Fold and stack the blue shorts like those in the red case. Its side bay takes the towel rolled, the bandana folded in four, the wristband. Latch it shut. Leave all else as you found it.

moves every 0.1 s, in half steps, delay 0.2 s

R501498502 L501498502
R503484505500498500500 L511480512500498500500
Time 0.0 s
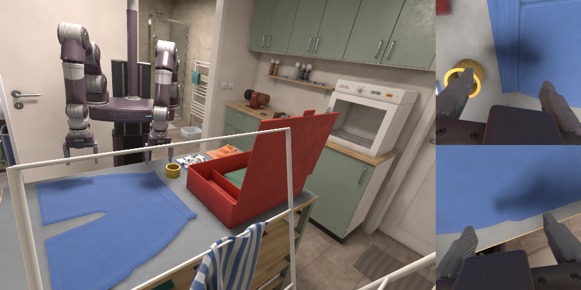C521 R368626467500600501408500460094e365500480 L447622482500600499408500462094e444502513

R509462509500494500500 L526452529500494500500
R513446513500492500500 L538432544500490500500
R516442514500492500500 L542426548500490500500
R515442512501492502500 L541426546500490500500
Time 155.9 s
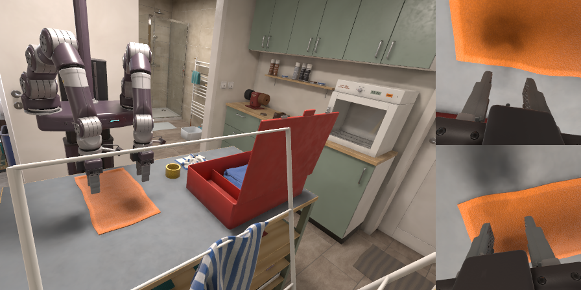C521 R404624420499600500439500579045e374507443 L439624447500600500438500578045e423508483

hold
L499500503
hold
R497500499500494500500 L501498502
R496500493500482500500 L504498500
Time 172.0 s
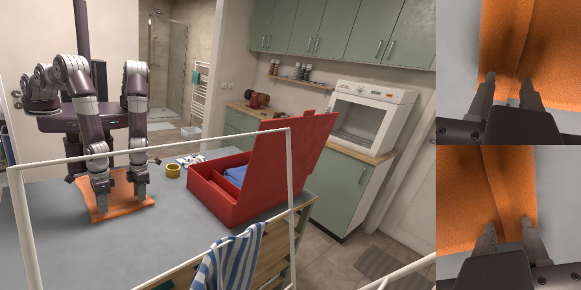C521 R410645421504600495562494421037e384524440 L438644442504600496439506579036e425524472

R512504487504500504500 L510504488504500504500
R510506488 L510506488504500503500
R505508493 L505510493
R501510497500500500500 L503510496
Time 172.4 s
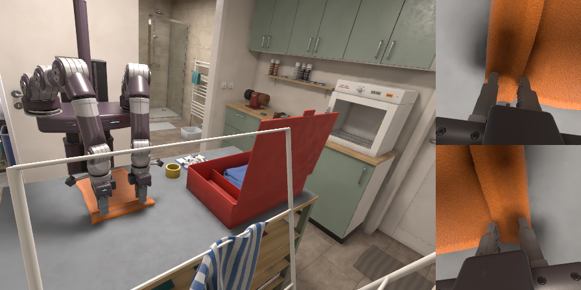C521 R412645418500600500562499421029e384527439 L440645439500600499439501579029e426527471

R498512501 L500512500
R498514501 L500514500
R500514500 L499514503
R500514500500500500496 L499514503500500500495
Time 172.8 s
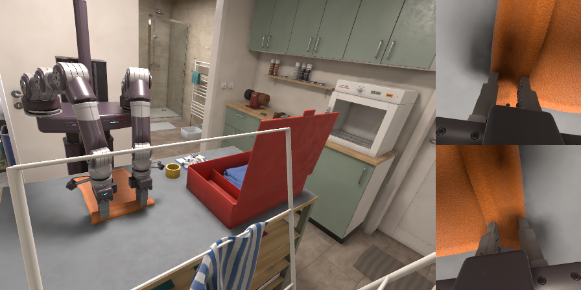C521 R413648417500600500562500421029e385530438 L441647438500600500438500579029e427530471

R500514500 L499514503
R501510497500500500496 L501512502503500501494
R502504495 L504506498
R504504494500500500495 L503504496500500500496
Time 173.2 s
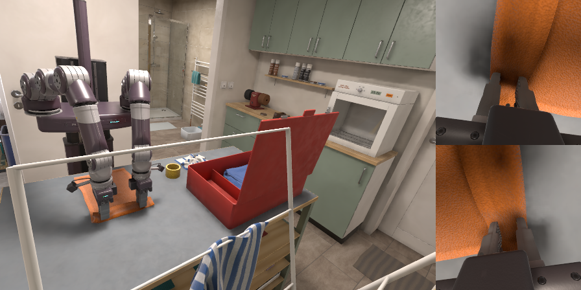C521 R413650417500600500562500421024e385532437 L441649438500600500439500579023e427532470

R504506494 L504504496
R504504494500500500495 L504504496500500500495
R504504494 L504504496
R504506494499502498493 L504506496500498500493
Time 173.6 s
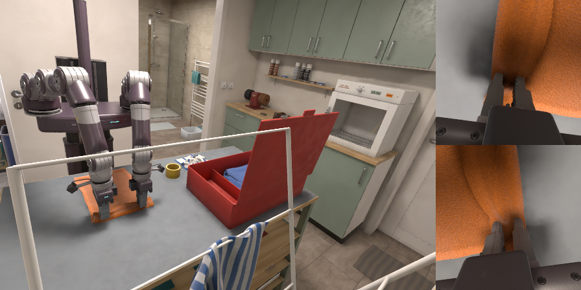C521 R413650417499600500562501422017e385533437 L442649437500600500439500579016e428533470

R504506494497502499493 L504506496500498500494
L503506501500500500500
hold
hold
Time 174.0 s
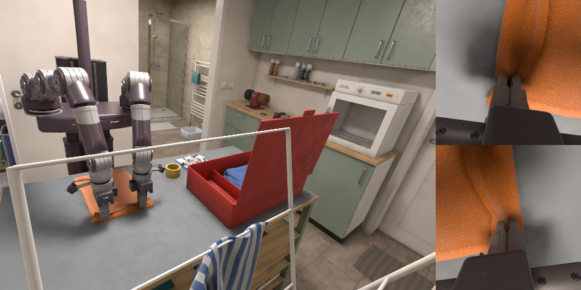C521 R414650416500600500561500421005e385533437 L442649436499600500438499579005e428533470

R501506497500500500490
hold
hold
hold
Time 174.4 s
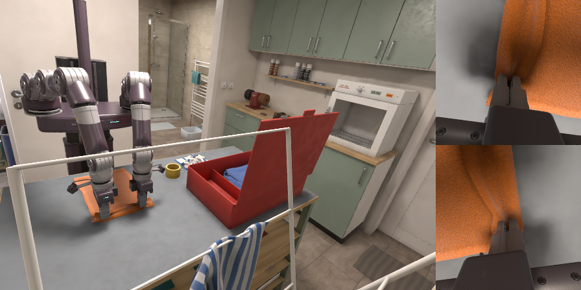C521 R414650416500600500561501421004e385533437 L442649436499600500438500579006e428533470

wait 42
R501506497 L503506501
R500506496
R502506495 L504506500
hold
hold
hold
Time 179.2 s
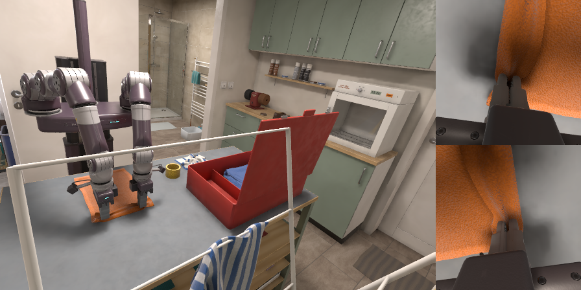C521 R414650416499600501561501421004e385534437 L442649436499600500438499579006e428533470

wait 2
L504506498
hold
R500504496497500499500 L504506500499500498490
R500498496496500497500 L503498501498500496500
R501490497494500496500 L502492504496500496500
R499484498493500495500 L502486504495500494500
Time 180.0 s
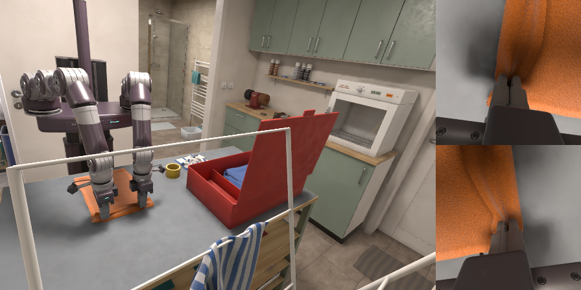C521 R414650415500600501561501421004e385534437 L443649436499600500438500579004e428534470

R496478502492500493500e498486501 L500478504492500493500e490478512
R495478503490500494500e497474508 L498478505492500493500
R495478503487500493500 L497478508491500491500
R495480503487500493500 L498482505490500489500
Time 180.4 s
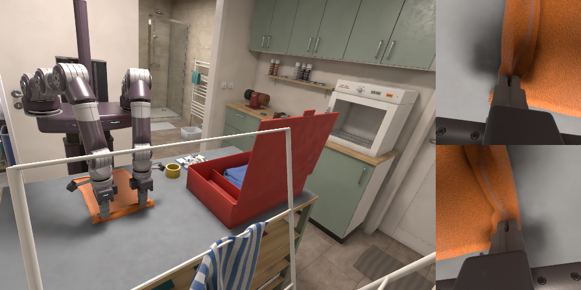C521 R415647415504600497561495421004e384529438 L443647435503600496438505579004e427529471

R493486504487500493500 L498488505490500489500
R495488503487500493500 L499488507490500489500
R494490505489500492500 L496490509491500491500
R494492505492500493500 L495492507492500493500
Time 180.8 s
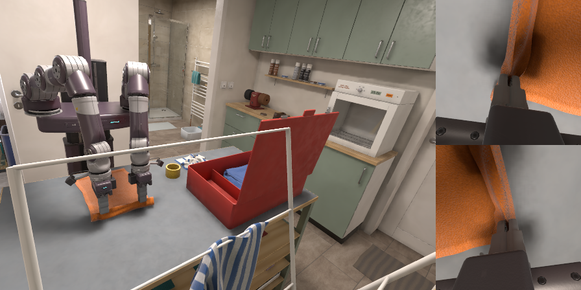C521 R414644415509599488561485422004e384524440 L443643436509599488439515578004e425524473

R495494507493500495500 L496494506492498493500
R494498505494500496500
R496498504496500497500
hold
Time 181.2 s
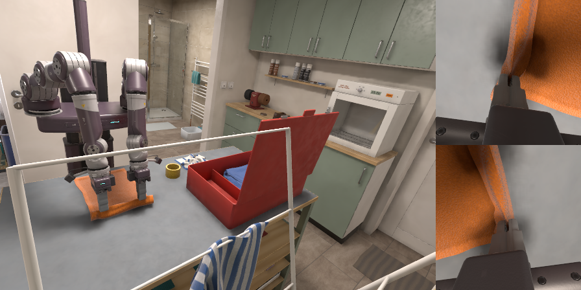C521 R414642416514597482560478423004e383521442 L442642437514597482440523577004e423522475

hold
R500502496502500504500 L502502499504500503500
R498506496505500506500 L503506501507500505500
R496510496510500511500 L503510501511500508500
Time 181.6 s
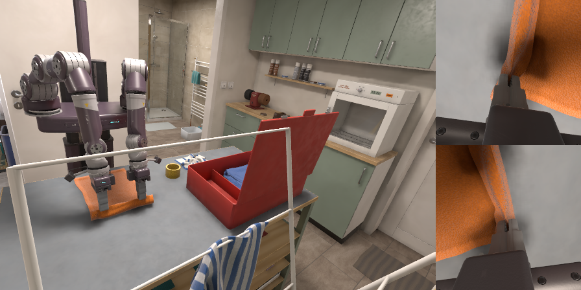C521 R413642417515597481560476424003e383522443 L441642437515597481440524576004e422523476

R497510499513500512500 L501512502513500509500
R499512503514500511500 L501512502513500509500
R498510501513500509500 L501510502512500510500
R500508500512500510500 L498508501512500510500
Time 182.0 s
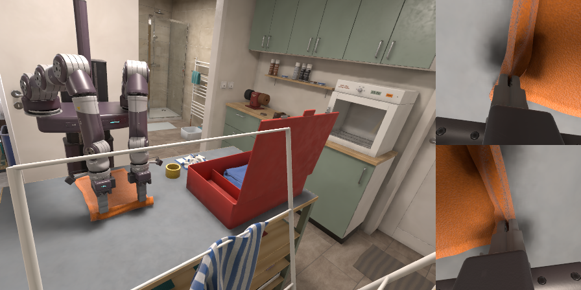C521 R414644416509599487561485422004e384524440 L442644437509599488439515578004e425524473

R498508501511500508525 L500506500511500508525
R498504501507500505500 L501504502508500507500
R498498501504500504526 L500498500504500504528
R502494499504500503500 L500494500504500503500
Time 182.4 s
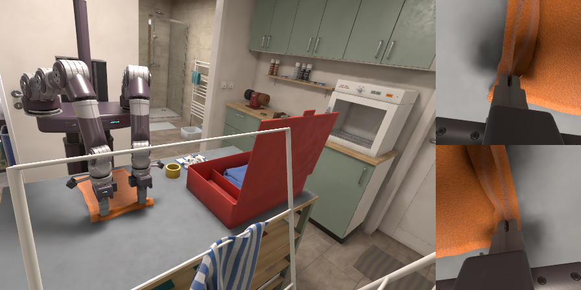C521 R414646416503600496562495421012e384528438 L442646437503600496438505578009e426528472

R502492499504500503500 L500494500504500503500
R501492497 L501494497
R503492496 L503492496
R503492496 L504490496
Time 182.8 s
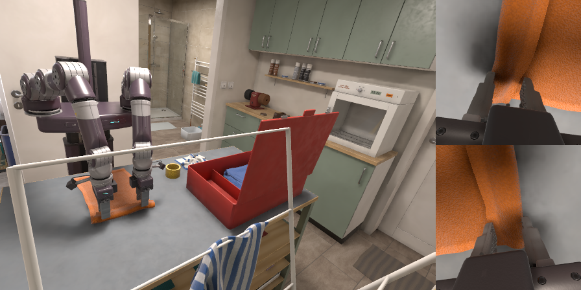C521 R414646416500600500562500421038e384529438 L442645436500600500438500579037e427529471

R504492494 L504490496
R504492494 L504492494
R503492496 L502494495
R502494499 L502496499
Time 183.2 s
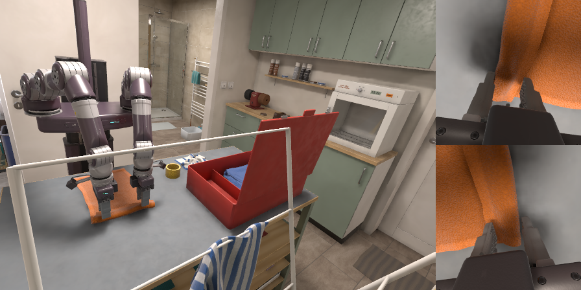C521 R415645414500600500562500421038e384529437 L443644435500600500438500579037e427529472

hold
hold
L498498501
hold
